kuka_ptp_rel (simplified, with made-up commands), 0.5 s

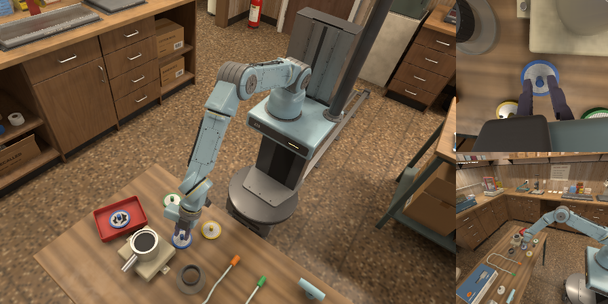R joints 4 64 13 76 -26 24 -4, 744 58 836, 34 9 -94, 27 -96 0, 23. Torso joints 581. Base. Camera 1064 380 1706, -58 -37 -72, -61 79 9

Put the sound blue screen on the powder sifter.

PTP_REL {A1 0.52, A2 0.51, A3 0.22, A4 -0.46, A5 -0.08, A6 0.11, A7 -0.61}
GRIP(8.7)
